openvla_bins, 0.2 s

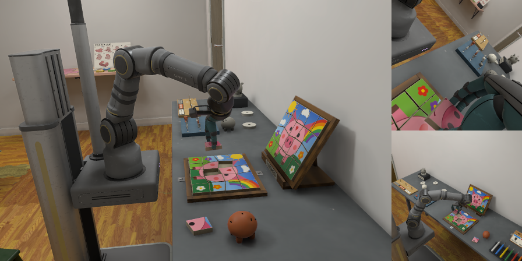R 49 36 887, 4 94 34, -12 -33 94, 34, tips 13 16 105, 20 63 106, 6 62 105. Base. Camera 420, -5 -94 -33

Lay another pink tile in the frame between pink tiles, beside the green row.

127 156 114 128 128 128 62 128 128 128 128 128 128 128 128 128 128 128 128
